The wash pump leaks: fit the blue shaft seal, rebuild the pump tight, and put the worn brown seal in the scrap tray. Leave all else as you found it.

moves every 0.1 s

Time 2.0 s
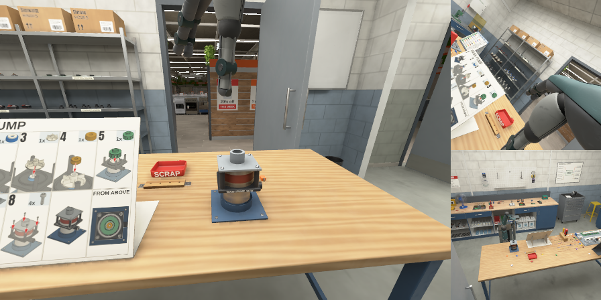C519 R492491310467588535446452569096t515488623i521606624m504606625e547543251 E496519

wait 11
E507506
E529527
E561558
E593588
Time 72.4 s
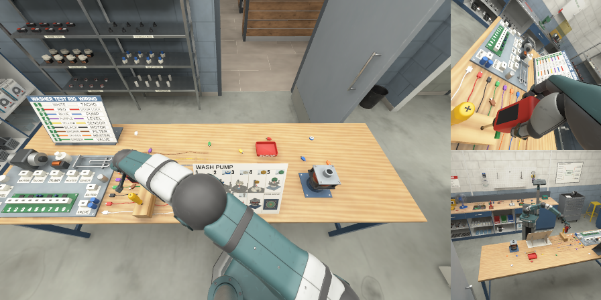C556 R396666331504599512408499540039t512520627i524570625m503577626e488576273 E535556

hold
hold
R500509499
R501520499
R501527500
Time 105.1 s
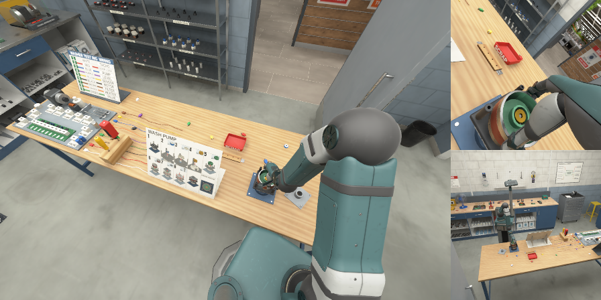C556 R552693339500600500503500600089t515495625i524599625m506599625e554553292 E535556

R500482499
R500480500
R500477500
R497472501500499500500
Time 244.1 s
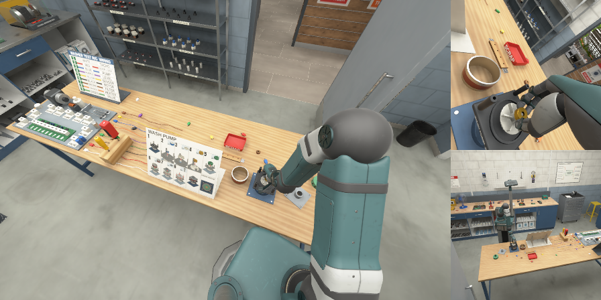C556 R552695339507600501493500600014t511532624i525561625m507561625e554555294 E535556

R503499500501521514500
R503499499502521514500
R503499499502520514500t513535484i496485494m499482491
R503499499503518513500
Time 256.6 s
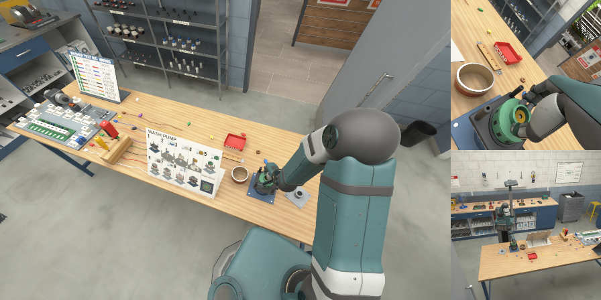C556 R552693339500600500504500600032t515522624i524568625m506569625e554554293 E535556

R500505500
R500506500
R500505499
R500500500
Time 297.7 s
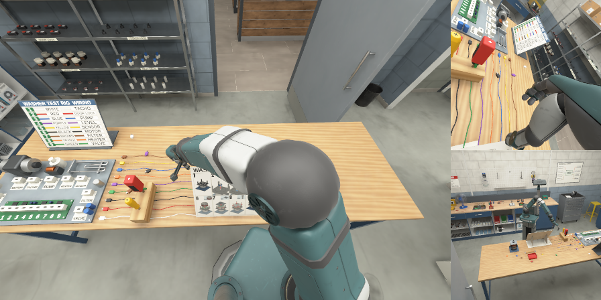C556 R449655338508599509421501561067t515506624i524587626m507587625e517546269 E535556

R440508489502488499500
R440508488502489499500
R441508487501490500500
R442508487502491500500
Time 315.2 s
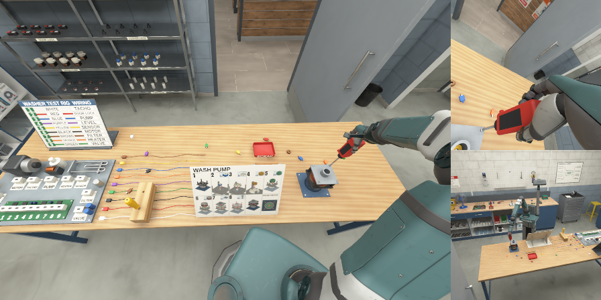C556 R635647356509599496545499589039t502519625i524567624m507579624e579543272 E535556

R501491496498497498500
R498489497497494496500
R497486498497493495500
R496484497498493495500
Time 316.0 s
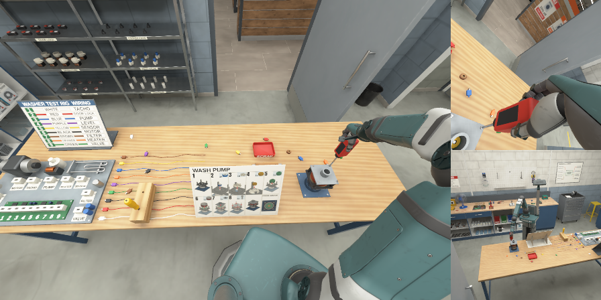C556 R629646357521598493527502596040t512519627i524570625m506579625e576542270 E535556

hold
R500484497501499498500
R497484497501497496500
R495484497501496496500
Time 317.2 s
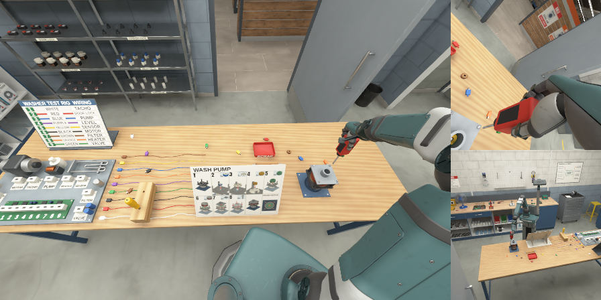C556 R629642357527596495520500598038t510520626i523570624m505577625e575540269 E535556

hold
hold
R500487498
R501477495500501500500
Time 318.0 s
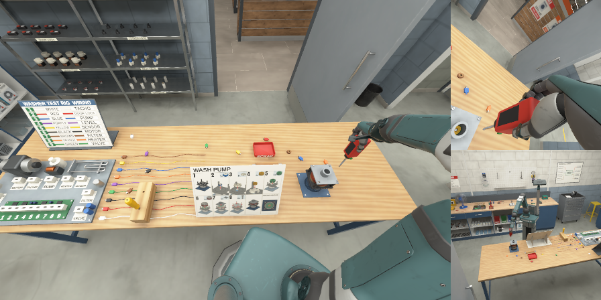C556 R631635348521598494532499595038t509520626i524569625m506577625e572536261 E535556

R511506471503515507500
R512508469503516507500
R512509470502513505500
R509509475501509503500
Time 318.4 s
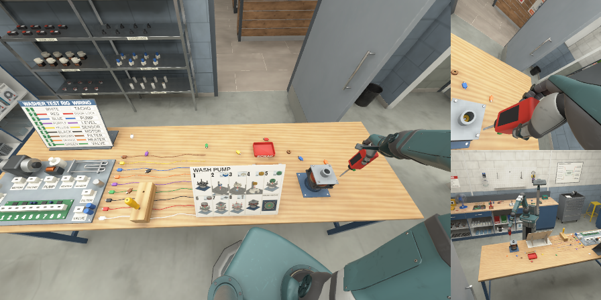C556 R635639336511599495550499586038t509520626i524569625m506577625e572534257 E535556

R506506485
hold
hold
hold
hold
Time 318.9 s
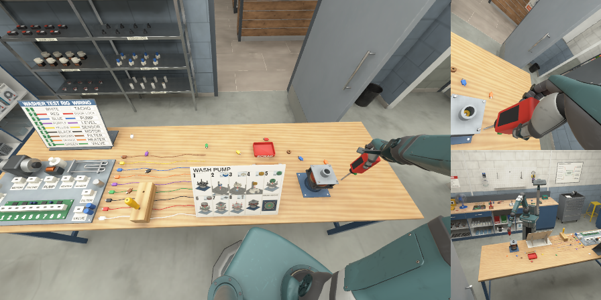C556 R636640334510599495552499585038t508520626i524569625m506577625e573534256 E535556

hold
R501499500
hold
R501499500
hold
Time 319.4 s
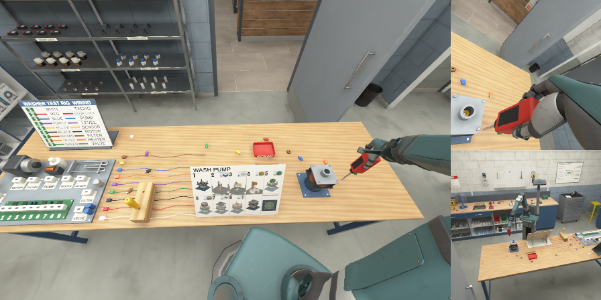C556 R636640334510599495552499585038t508520626i524569625m506577625e573534256 E535556

hold
R498504499501501501500
R497509499502502501500
R497510500
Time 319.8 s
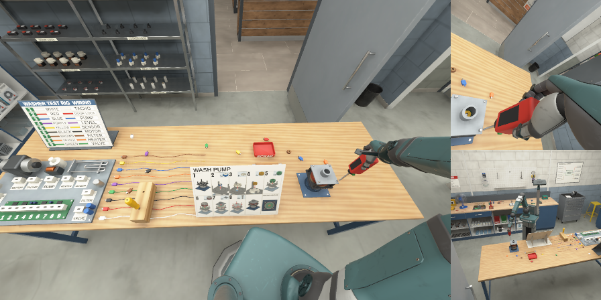C556 R635643334510599496554498584038t508520626i524569625m506577625e574535257 E535556

R499509500
R500508499
R500508498
R500509499
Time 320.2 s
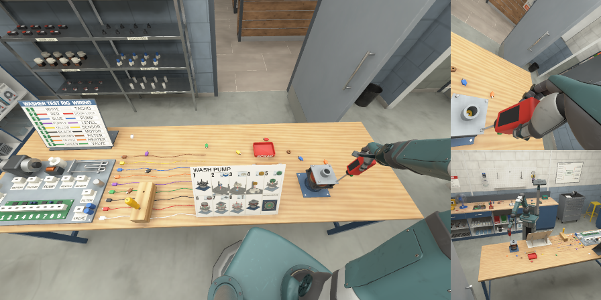C556 R635645334510599496554498584038t508520626i524569624m506577625e575535259 E535556

R500511499
R500511500
R500511499
hold
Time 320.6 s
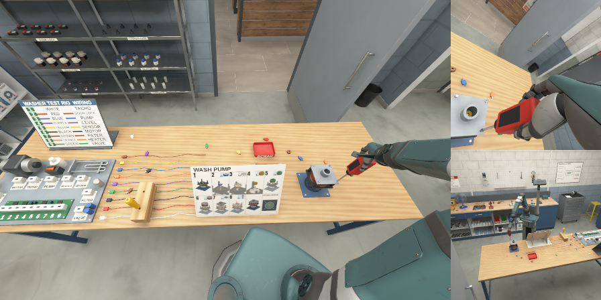C556 R636645334510599497554497584037t506520626i524569624m506577624e576536259 E535556

R500511499
hold
hold
hold
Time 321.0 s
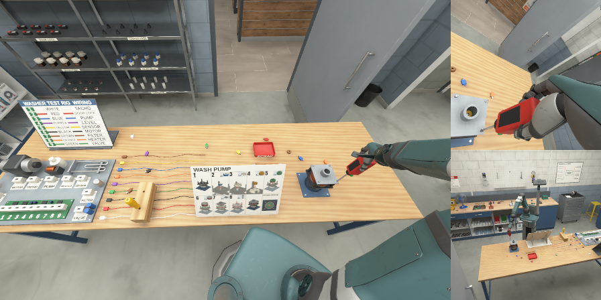C556 R636646334510599497554497584037t506520626i524568624m506577624e576536259 E535556

R500511499
hold
hold
hold
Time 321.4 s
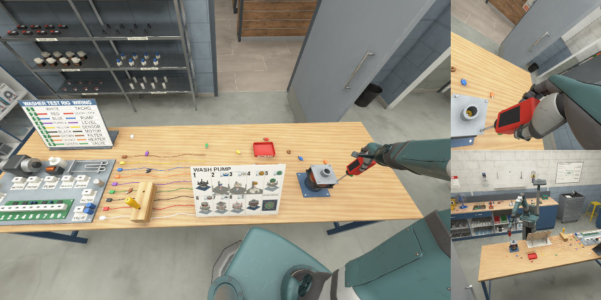C556 R636646334510599497554497584037t506520626i524568624m506577624e576536259 E535556

R500511499499501501500
R502511500499501502500
R503510501498501502500
R503510501498501502500
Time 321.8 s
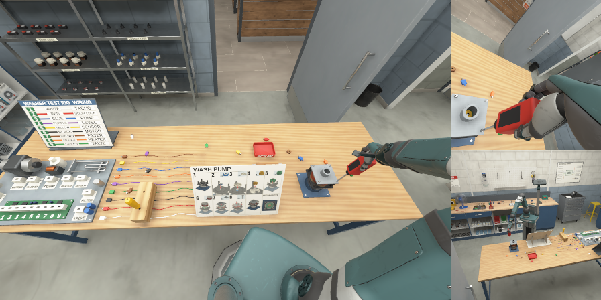C556 R636646335509600496555498584037t506520626i524568624m506577624e576536260 E535556

R502510499499501502500
R501510498
R501510498500502501500
hold
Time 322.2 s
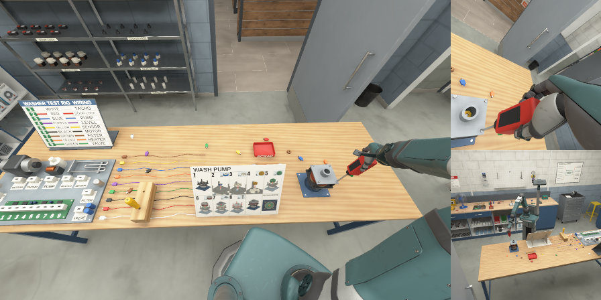C556 R637646335508600496556499583037t505521626i524568624m506577624e577536260 E535556

R501509498
R501509498499501501500
R501509498500502502500
hold
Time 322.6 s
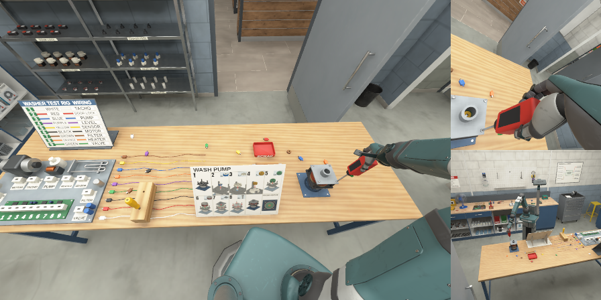C556 R637647334506600497558499581037t505521626i524568624m506577624e577537260 E535556

R500509498500501501500
R501509498499501501500
R501509498499502502500
R501509498
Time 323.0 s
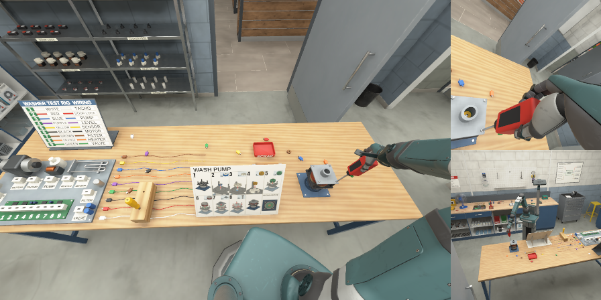C556 R638647334505600497560499580037t504521626i524568624m507577624e577537260 E535556

R501509498500501501500
R501509498500502501500
Rt526534494i498486496
R504508495i498485495
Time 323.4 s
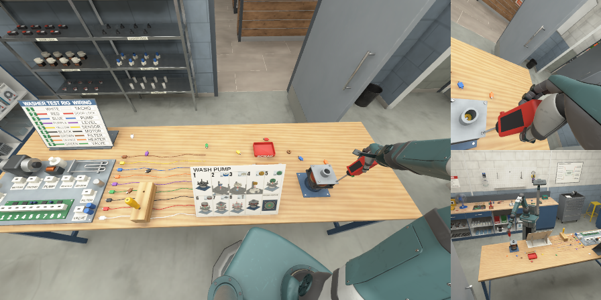C556 R637647335506600499560498580036t497521624i524566624m509578624e577537260 E535556

Rt527533494i498484494
Rt526534494
Rt526533494m496477493
R505507493t526533494
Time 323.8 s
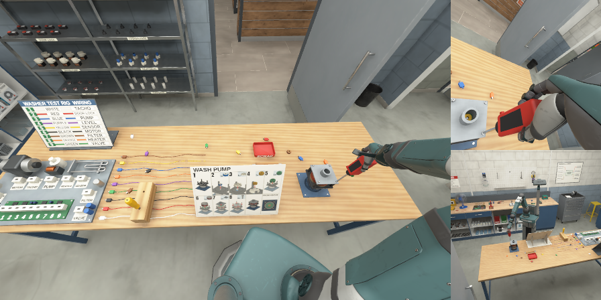C556 R637647335506600498559498580036t499521624i525565624m509578624e577537261 E535556

R505502493
R505497493
R502493495498499500500
R499491497497495498500
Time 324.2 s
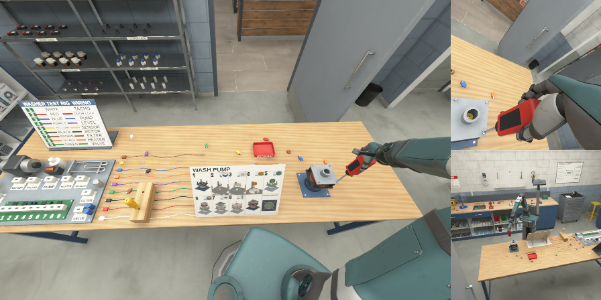C556 R635646335506600497558499582037t501520625i525566624m509578624e575536259 E535556

R498488498497493496500
R497486498497493496500
R496484498497493496500
R496483498498493496500
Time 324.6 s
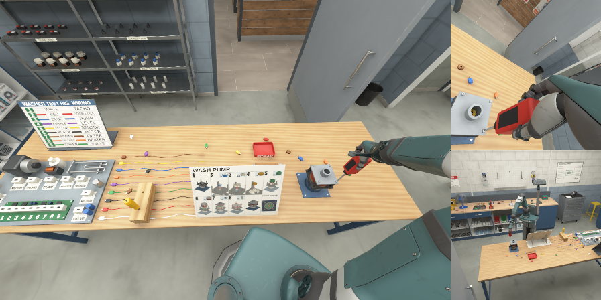C556 R632646335513599493545501589039t509519626i526567624m508577624e573536259 E535556

R498484498499496497500
R501484497
hold
hold
R500484498501499498500
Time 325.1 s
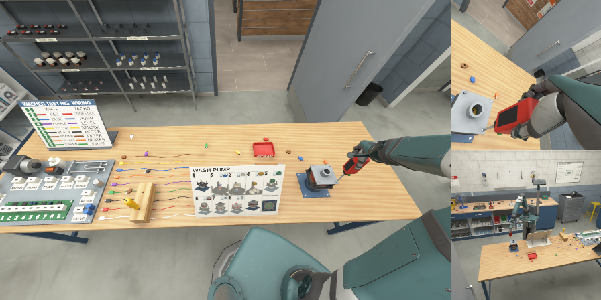C556 R631646335515599492542501591039t511519627i526568624m507577625e573536258 E535556

R497485498500497497500
R496485498499496497500t512535492
R495486499499496497500t512535491
Rt500537491m500484493
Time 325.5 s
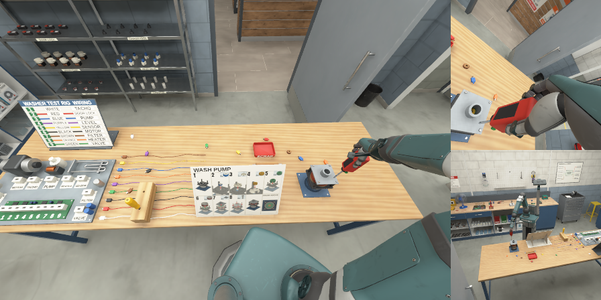C556 R631642336520598492537500593038t521518627i525568624m506572624e572534258 E535556

R502501500t495538490
Rt490538490i497480493m500484493
Rt489539489
hold
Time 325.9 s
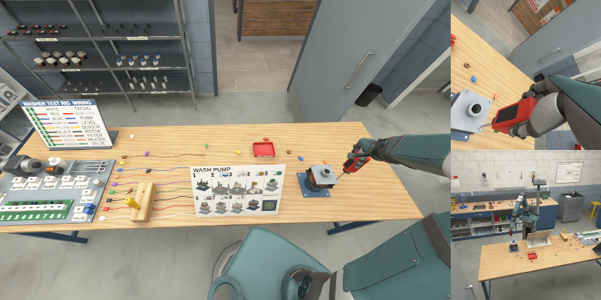C556 R630643336520598492536500593038t513519627i526568624m506575624e572534258 E535556

hold
R500499501
R499499501
hold
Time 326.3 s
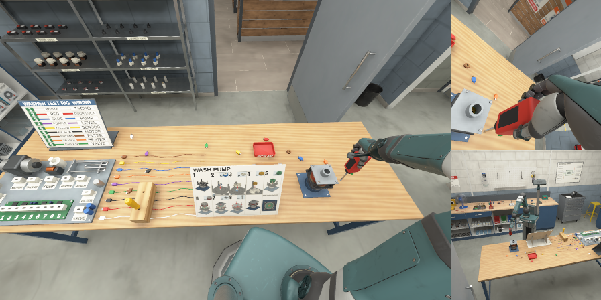C556 R630643336520598492536500593037t507520626i526567624m507576624e572534258 E535556

hold
hold
R500488499
R498478499
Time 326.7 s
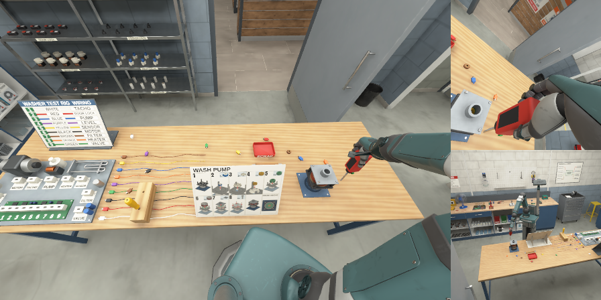C556 R630640336520598492536500593037t506520626i526567624m507576624e571534257 E535556

R491478498501501501500
R483487496503502502500
R476498495505506505500
R473507495506509508500
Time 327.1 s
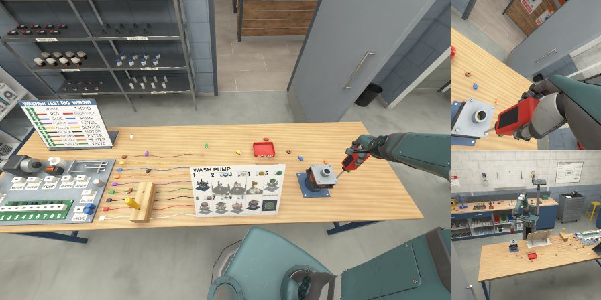C556 R622636335514599497541497591037t506520626i526567624m507576624e566532252 E535556

R473512495505507508500
R476512496503504505500
R486507497
R494501499500500501500
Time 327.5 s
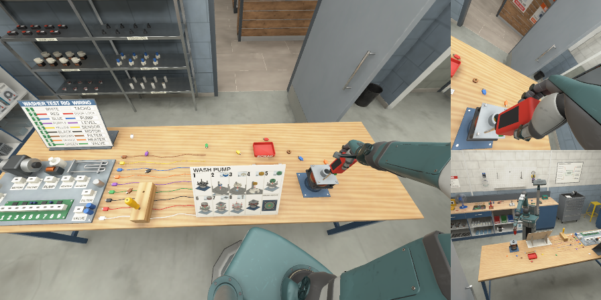C556 R614641333508600500546496589037t506520626i526567624m507576624e564531250 E535556

R499499500
hold
R500500500
R498504499501501501500
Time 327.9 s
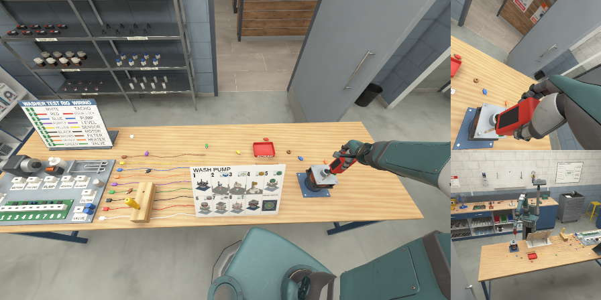C556 R614641334508600500546497589037t506520626i526567624m507576624e564531250 E535556

R497508499
R497510499
R499509500
R500509500
